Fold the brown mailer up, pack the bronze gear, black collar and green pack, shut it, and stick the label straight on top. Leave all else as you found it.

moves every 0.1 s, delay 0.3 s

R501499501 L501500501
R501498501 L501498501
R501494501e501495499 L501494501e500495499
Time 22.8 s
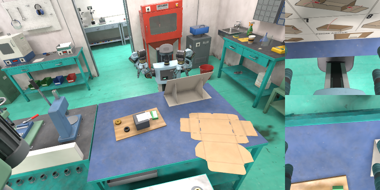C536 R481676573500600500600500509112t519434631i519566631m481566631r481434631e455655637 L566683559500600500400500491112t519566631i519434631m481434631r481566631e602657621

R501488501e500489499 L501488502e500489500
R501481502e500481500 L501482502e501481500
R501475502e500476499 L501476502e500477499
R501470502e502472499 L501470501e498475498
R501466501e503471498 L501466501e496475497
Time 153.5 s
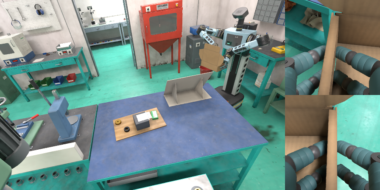C536 R666714683437568463450501587004t519491628i519510628m481510628r481491628e675639764 L693714634437563454442501581003t518509627i519489629m481487629r481507627e771639609

B503497501
B506495502
B509493503
B512491504
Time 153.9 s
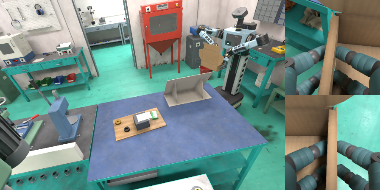C536 R666714684437568463450501586004t519491628i519510628m481510628r481491628e674639766 L693714635437563454441501581003t518509627i519489629m481487629r481507627e770639611

B514489505
B517487507
B520485508
Lt501490496i499523487m499526485r499479486 B523482508
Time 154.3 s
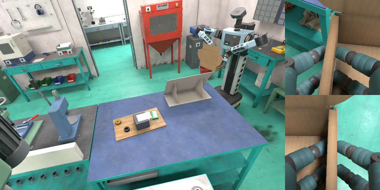C536 R661714684437568462449501586004t519491628i519510628m481510628r481491628e669639765 L689714634438563454441501581003t518509627i519489629m481487629r481507627e767639611

B526480509
B528478510
B531476511
B533474512
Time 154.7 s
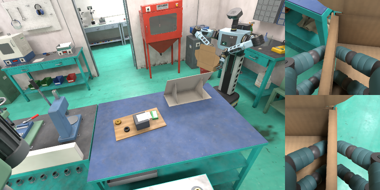C536 R651714682438568461447500585004t519491628i519510628m481510628r481491628e659639764 L681714634439563452439501579003t519509627i519489629m481487629r481507627e760639612

B536473514
B538471514
B541469515
B543467515
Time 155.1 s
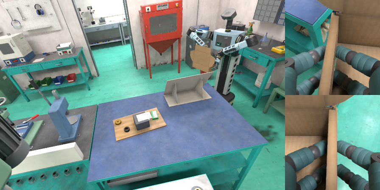C536 R637714680440568459444501583004t519491628i519510628m481510628r481491628e642639763 L668714633440563450436501577004t519509627i519489629m481487629r481507627e748639614

B545466516
B547465517
B549463518
B551461519
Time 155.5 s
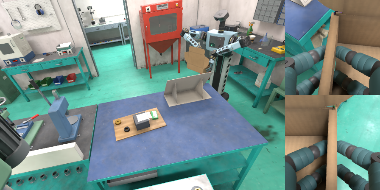C536 R618714677441568456441501580004t519491628i519510628m481510628r481491628e620639759 L651714630443563448433501574004t519509627i519489629m481487629r481507627e732639615

B553460519
B554459519
B556458520
B557457521
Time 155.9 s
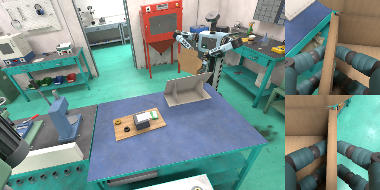C536 R595714671444568453436501577004t519491628i519510628m481510628r481491628e594639754 L631714626445563445429501571004t519509627i519489629m481487629r481507627e713639615

B559456521
B560455522
B561454522
B561453522
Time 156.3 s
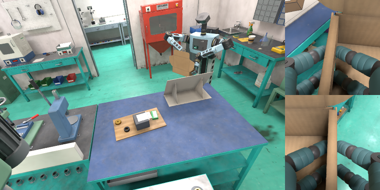C536 R570714663447568450432501573004t519491628i519510628m481510628r481491628e564639746 L608714621449563442425501567004t519509627i519489629m481487629r481507627e691639615

B562453522
B563452523
B564452523
B565452523
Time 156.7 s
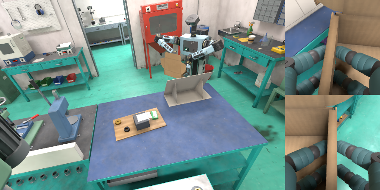C536 R543714654450568447428501569004t519491628i519510628m481510628r481491628e532639736 L584714614453563438421501562004t519509627i519489629m481487629r481507627e667639613

B565452523
B565451524
B564451524
B564452523
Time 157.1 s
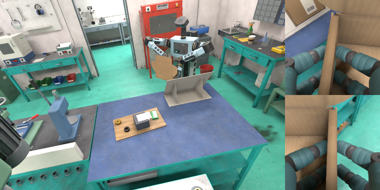C536 R516714641454568443423501564004t519491628i519510628m481510628r481491628e500639723 L559714604457563435417501556004t519509627i519489629m481487629r481507627e642639609

B564452523
B564452523
B563452523
B562453522
